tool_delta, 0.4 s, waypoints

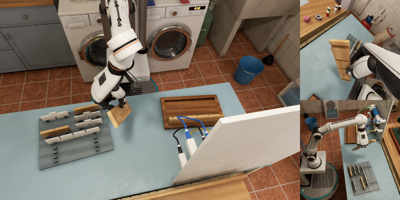R -97 673 408, 29 95 9, -91 30 -28, 0, tips 22 55 176, 23 83 178, 9 64 89, -15 60 81, -29 55 79. Camera 1733, 4 84 55, 100 -5 0

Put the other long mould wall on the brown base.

R484415535526504545500t503526490i505474490m500500500r500500499l501500501
